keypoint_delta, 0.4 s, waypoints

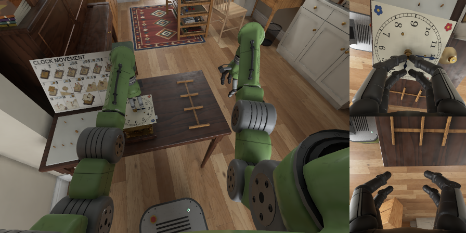R 270 533 536, 0 100 0, -22 0 98, 70, tips 19 -43 147, 18 43 147, -18 43 147, -18 -43 147. L -187 579 472, 0 100 0, -38 0 93, 2, tips 19 9 146, 18 -9 147, -18 -9 146, -18 9 146. Base. Camera 747, 0 82 57, 100 0 0

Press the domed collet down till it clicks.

R500500500499500504501500495t500500500i500501500m500500500r500500500 L500511499501500496498500504t499494497i500510496m500509496r500491496
